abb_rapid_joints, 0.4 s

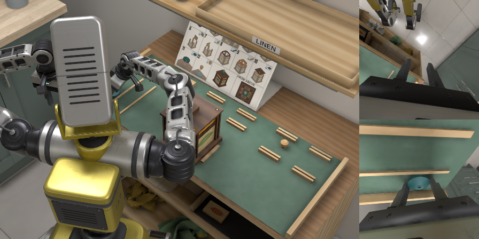R joints 88 -6 -107 48 -67 52 152, 553 135 30, 12 44 -89, -97 26 0, 53. L joints 117 66 -88 135 117 -100 67, 278 222 210, 0 0 -100, 10 100 0, 42. Torso joints 360. Base. Camera -671 -367 1235, 67 13 -73, 19 -98 0
T_ROB_R: MoveAbsJ [88.2,-6.4,-106.7,47.6,-67.5,51.8,152.4], vmax, fine, tool0;
T_ROB_R: g_MoveTo 53.4;
T_ROB_L: MoveAbsJ [117.2,65.6,-88.2,135.2,117.2,-100.4,66.8], vmax, fine, tool0;
T_ROB_L: g_MoveTo 41.6;
Set_torso [360.3];
Set_base [0.0,0.0,0.0];

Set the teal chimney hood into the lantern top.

T_ROB_R: MoveAbsJ [96.0,6.9,-105.8,67.7,-67.1,53.7,154.6], vmax, fine, tool0;
T_ROB_R: g_MoveTo 43.7;
